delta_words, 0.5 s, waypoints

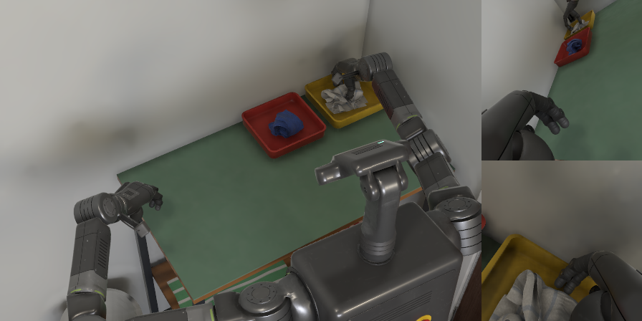R 288 1560 1608, -3 100 8, -38 -9 92, 46, tips 15 16 124, 24 77 126, 6 77 125, -10 40 66, -21 39 60. L -230 1456 1079, 10 98 18, -49 21 -85, 44, tips 15 -17 124, 24 -76 125, 6 -76 125, -10 -40 66, -21 -39 60. Base. Camera 1588, -1 76 65, 100 1 0

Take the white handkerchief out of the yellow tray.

R down 8 tipaway 0 open 1t500500500i500500500m500500500r499500500l501500500 L right 0 open 1t500500500i500500500m500500500r500500500l500500500 B500500500
